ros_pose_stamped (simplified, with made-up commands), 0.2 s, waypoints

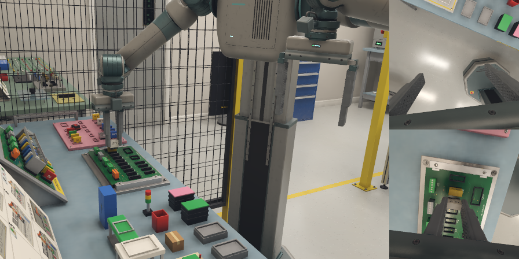R 475 -313 71, 0 0 -100, -87 50 0, 28. L 543 334 298, 0 0 -100, 0 -100 0, 128. Base. Camera 1381 531 514, -82 -48 -30, -52 86 4
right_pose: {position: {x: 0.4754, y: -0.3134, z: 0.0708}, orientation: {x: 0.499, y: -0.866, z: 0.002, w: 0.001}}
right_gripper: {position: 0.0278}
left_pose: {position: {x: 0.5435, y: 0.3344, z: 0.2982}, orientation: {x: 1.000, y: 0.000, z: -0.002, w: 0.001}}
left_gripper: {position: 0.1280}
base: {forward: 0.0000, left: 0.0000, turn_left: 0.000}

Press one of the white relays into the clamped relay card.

right_pose: {position: {x: 0.4053, y: -0.3908, z: 0.0908}, orientation: {x: 0.499, y: -0.867, z: 0.002, w: 0.001}}
right_gripper: {position: 0.0378}
left_pose: {position: {x: 0.5418, y: 0.3333, z: 0.2982}, orientation: {x: 1.000, y: 0.000, z: -0.001, w: 0.001}}
base: {forward: -0.0001, left: -0.0001, turn_left: 0.000}
